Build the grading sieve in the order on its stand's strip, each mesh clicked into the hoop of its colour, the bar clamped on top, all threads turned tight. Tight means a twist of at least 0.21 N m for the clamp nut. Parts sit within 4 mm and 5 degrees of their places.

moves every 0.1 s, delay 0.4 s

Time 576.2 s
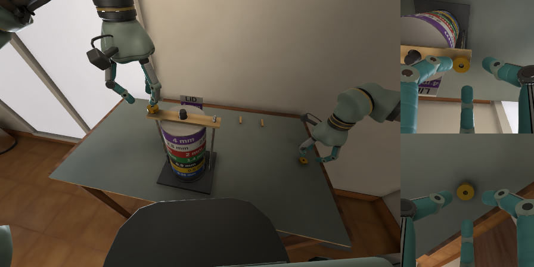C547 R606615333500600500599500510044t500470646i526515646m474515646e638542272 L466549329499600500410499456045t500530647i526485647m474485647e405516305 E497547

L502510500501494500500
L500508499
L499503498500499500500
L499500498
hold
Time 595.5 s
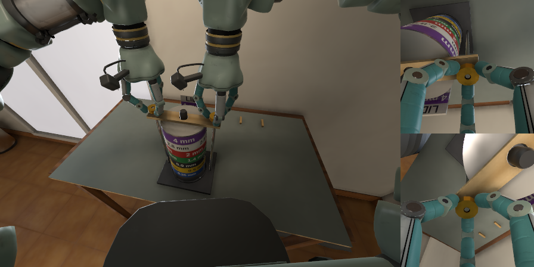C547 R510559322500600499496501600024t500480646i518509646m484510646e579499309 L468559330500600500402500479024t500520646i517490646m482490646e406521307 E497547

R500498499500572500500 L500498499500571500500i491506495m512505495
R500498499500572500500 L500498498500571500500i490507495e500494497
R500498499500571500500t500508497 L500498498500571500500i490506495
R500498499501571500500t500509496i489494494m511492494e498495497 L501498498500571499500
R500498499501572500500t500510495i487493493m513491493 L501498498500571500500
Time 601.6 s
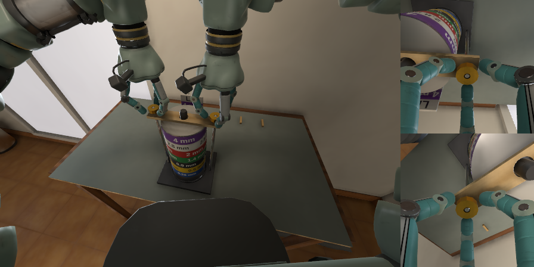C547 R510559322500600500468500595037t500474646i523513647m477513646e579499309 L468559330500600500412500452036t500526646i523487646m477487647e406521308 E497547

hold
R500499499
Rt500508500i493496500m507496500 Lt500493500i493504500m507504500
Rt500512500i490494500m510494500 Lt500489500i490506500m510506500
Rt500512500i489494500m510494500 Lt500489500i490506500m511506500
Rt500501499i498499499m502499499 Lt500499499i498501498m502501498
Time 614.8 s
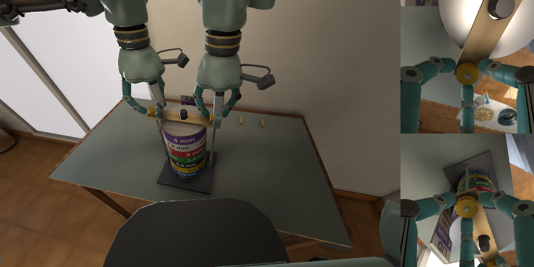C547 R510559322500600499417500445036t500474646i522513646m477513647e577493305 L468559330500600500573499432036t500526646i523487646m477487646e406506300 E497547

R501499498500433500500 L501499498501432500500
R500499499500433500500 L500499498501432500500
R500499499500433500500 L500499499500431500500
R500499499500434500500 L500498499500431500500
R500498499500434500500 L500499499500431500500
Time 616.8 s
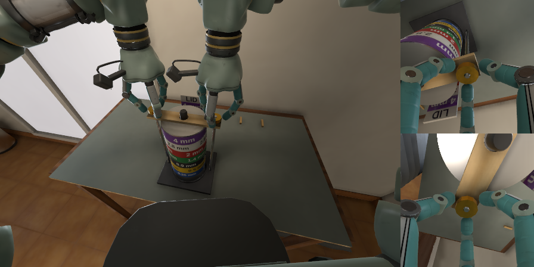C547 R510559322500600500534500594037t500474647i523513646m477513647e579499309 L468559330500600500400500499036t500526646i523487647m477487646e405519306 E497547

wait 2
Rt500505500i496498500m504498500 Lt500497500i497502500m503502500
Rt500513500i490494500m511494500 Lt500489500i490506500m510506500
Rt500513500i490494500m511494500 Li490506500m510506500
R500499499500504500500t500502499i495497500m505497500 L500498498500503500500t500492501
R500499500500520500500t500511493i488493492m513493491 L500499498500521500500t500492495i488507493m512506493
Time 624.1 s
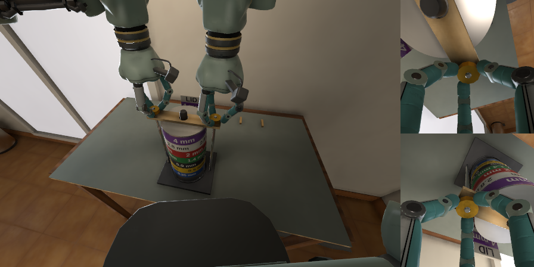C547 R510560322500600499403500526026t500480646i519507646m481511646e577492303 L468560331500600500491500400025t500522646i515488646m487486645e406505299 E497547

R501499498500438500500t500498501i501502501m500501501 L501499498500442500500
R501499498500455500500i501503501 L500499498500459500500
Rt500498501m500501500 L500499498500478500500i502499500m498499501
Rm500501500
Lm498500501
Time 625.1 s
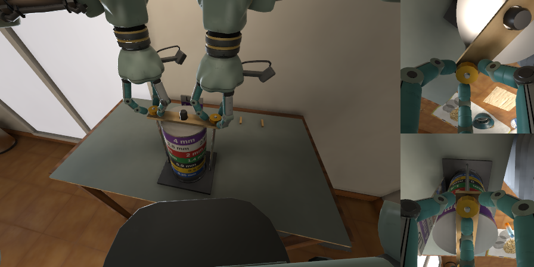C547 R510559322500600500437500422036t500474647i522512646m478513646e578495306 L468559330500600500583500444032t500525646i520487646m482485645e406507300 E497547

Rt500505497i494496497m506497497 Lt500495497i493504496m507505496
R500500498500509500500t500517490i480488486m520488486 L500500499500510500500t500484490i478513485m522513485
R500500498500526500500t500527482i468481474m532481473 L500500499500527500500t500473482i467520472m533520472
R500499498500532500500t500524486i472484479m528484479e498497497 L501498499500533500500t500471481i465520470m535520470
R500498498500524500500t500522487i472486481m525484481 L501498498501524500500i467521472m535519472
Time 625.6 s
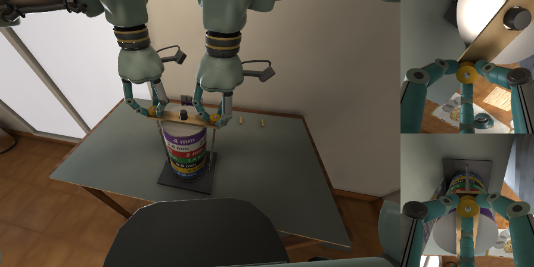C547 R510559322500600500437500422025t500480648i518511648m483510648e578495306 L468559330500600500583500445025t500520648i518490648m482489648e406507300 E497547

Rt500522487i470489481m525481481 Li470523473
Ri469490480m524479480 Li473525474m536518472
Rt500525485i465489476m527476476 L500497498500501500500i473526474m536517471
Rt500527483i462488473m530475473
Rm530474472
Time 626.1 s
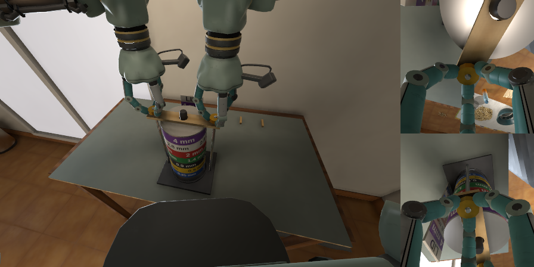C547 R510560322500600500418500443022t500482646i519506645m486512646e577493305 L468560330500600499564500424021t500519646i512487645m483491646e406506299 E497547

R500497498500501500500 L500497498500501500500i474527474m537516471
R500497498500506500500i462489473m529473472 L500497498500506500500
R500497498500511500500 L500497498500511500500
R500497498500510500500i461490473m529472472 L500497498501511500500i474528474
hold
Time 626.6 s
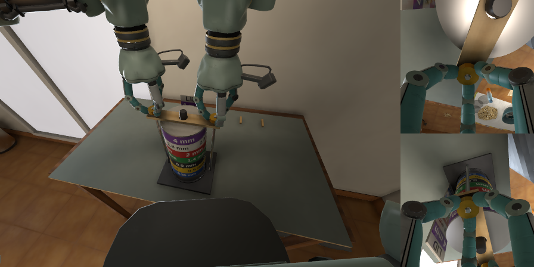C547 R510559322500600500417500445021t500482645i518506645m486512646e577493304 L468559330500600499562500422021t500519645i512487645m483492646e406506299 E497547

R499498499501503500500i461492472m528471471 Lt499472483i476530474m538515471
hold
Rt501527483i460493472m528470471 Lt499472482i476531473m538514471
R499497499500501500500
R499497499500503500500t501527483i460494473m527469471 L500497498500503499500t499472482i477532473m538513471
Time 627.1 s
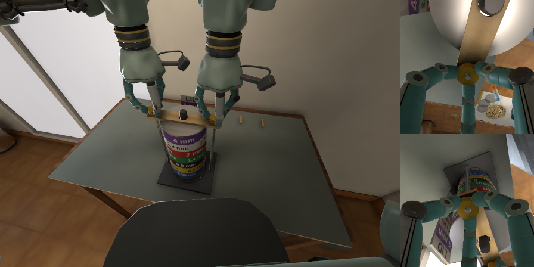C547 R510559322500600499412500453021t500482645i518505645m486513646e577493304 L469559330499600499555500417021t500519646i512487645m482492646e406506299 E497547

R499497499500508500500 L500497498500506499500
R499498499500509500500t501527483i460495473m527468471 L500497498500507500500
R499498499500507500500 Lt499472482i478533473m538512472
Rt501527484i459497473m526467471
Rt501527483 Lt499472482i478534473
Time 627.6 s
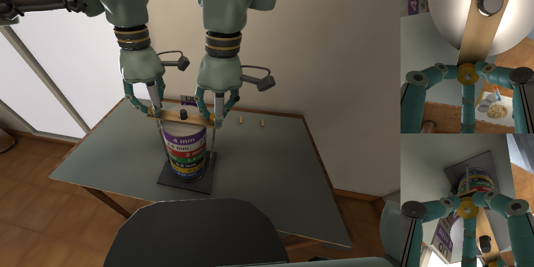C547 R510559322500600500411500455021t500482645i518505645m486513646e577493304 L468559330500600500554500416021t500519645i512487645m483492646e406506299 E497547

Lt499471482m534516473
Rt501527483i459499473m526465470 Lt499471482m533517474
Rt501527483i458499473m525465470 L501497497500502500500t499471482i477533473
Rt501527484 L500497497500506500500t499471482
Rt502527484i458500473m525464470 L500497497500509500500t499471482
Rt502527484 L501497497500509500500t499471482i478533473
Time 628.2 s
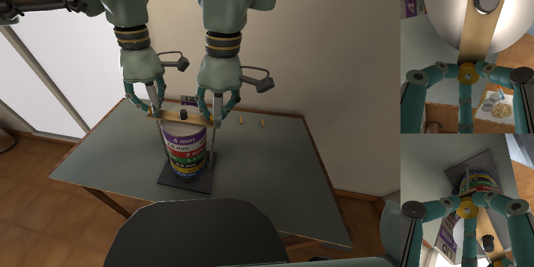C547 R510559322500600500408500460021t500482645i518505645m486513646e577493304 L468559330500600500550500413021t500520646i513489645m486488645e406506299 E497547

Rt502527483i458501472 Lt499471482i478534473m533516475
Rt502527483m525463469 Lt499471482
Rt502527484i458502473 Lt499471482
Rt502527484 Lt499471482i479534473m533516475
Rt502527484i458502473 Lt499471482
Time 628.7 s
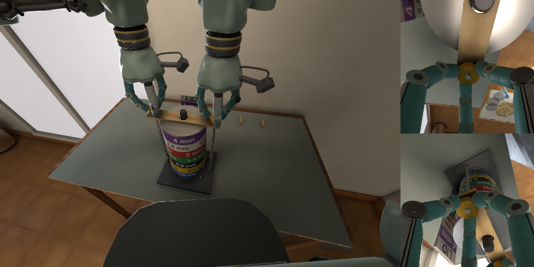C547 R510559321500600500408500460021t500482645i518505645m485513646e577493304 L468559330500600499545500411021t500520646i513488645m486489645e406506299 E497547

Rt501514493i475498487m520481485 Lt499484493i485519488m518508490
Rt500499500i500499500m502501500 Lt500499500i499500500m501500500
Rt500498500i501500500m500502500 Lt500502500i501500500m499499500
Rt500498500i502501500m498501500 L500498497t500503500i503500500m499499500
Rt500498500i501503500m497501500 Lt500504499i504501499m498499499
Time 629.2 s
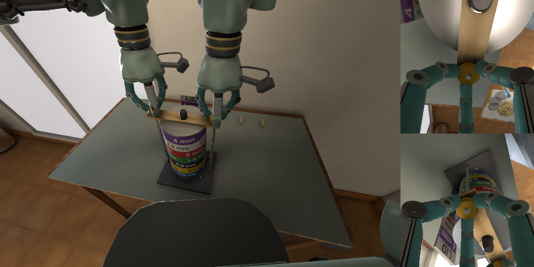C547 R510559321500600500408500460021t500482645i517507645m483510646e577493304 L468559330500600499544500410021t500520646i513489645m485489645e406506299 E497547

R500499499500501500500t500495500i503505500m495502500 Lt500505500i507500500m495498500
Rt500493500i504507500m495502500 L500499499i509500500m494498500
Rt500495500i503506500 Li508500501m495499501
Lt500501501i504500501
hold
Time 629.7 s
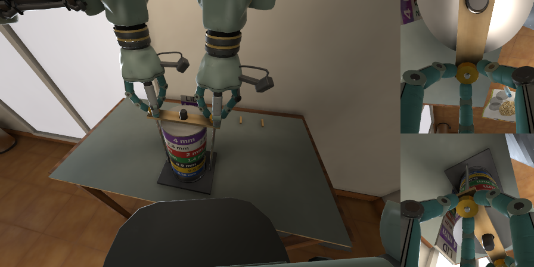C547 R510559322500600500408500461028t500479646i521506646m482512646e577493304 L469559330500600500542500409028t500523646i515485646m482487646e406506299 E497547

Rm499500500
Li499501500
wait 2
R501491499 L500490499
R501483498 L500481499
R501472498 L498470498
R503466496 L495464497
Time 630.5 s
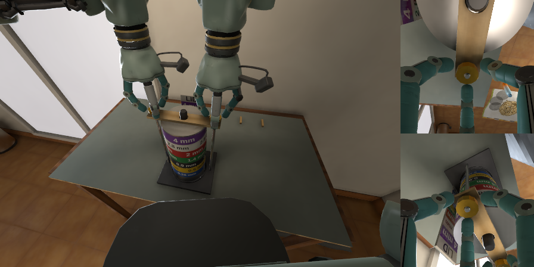C547 R510559322500600500408500462040t500472646i525514646m476514646e577493304 L468559330500600499542500409039t500527647i524486647m476486647e406506299 E497547

R508466494 L488465495
R514471490 L480471494
R523479485 L467480493
R531485481 L456486492
R540490476 L451491491
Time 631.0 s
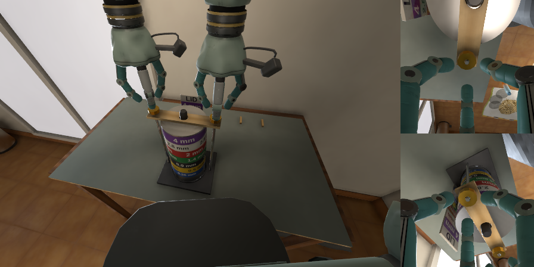C547 R510552322500600500408500462040t500472646i525514646m476514646e577490301 L468551330500600499542500409039t500527647i524486647m476486647e407501296 E497547

R546493472 L452493490
R546494472 L462495492500500500500
R541495475 L473496494
R531496481 L485498496
R522498487 L493499498
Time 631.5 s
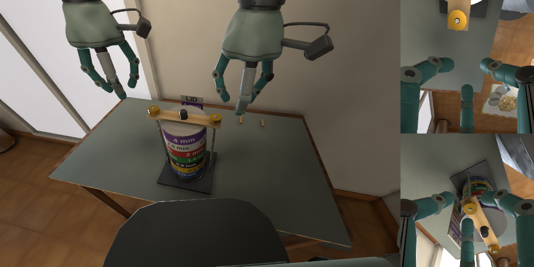C547 R520543316500600500408500462040t500472646i525514646m476514646e587487294 L454543328500600500542500409039t500527647i524486647m476486647e398498287 E497547

R512499492
hold
hold
hold
hold
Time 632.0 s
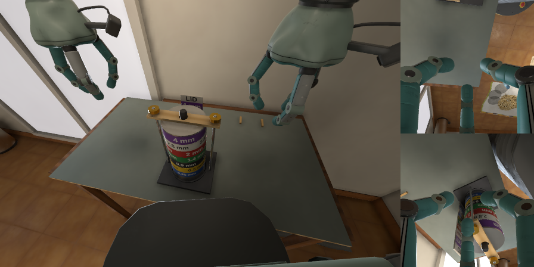C547 R536542307500600500408500462040t500472646i525514646m476514646e602489285 L442542326500600500542500409039t500527647i524486647m476486647e390499281 E497547

hold
hold
hold
hold
hold
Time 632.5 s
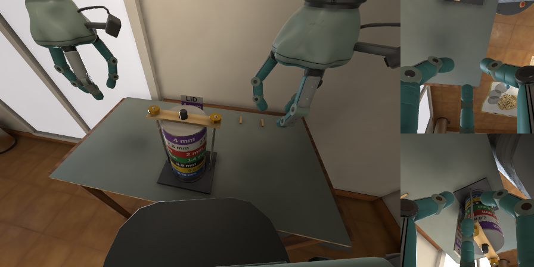C547 R537542306500600500408500462040t500472646i525514646m476514646e603489284 L442542326500600500542500409039t500527647i524486647m476486647e391499281 E497547

hold
hold
hold
hold
hold
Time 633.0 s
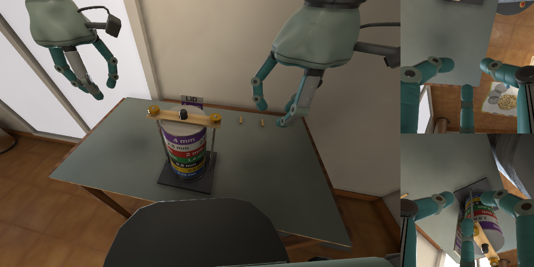C547 R537542306500600500408500462040t500472646i525514646m476514646e603489284 L442542326500600500542500409039t500527647i524486647m476486647e390499281 E497547

done
